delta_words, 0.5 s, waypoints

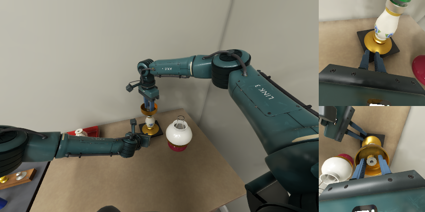R -52 367 492, 0 100 1, -61 0 79, 37. L -83 506 431, 16 60 78, 98 0 -21, 16. Base. Camera 533, 0 59 81, 100 0 0

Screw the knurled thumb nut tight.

R down 1 ccw 63 L down 4 near 1 tipnear 1
